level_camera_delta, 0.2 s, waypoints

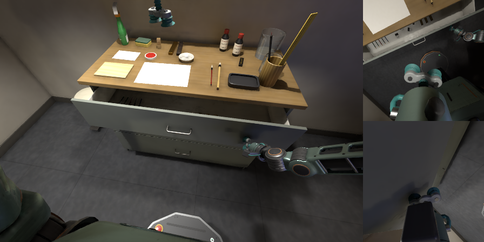R 316 659 389, -23 64 74, 19 77 -61, 40. L -48 135 410, 12 99 0, 68 -8 -73, 40. Camera 718, 0 78 63, 100 0 0

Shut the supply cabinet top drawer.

R507500546501508501500 L500500500500500500500
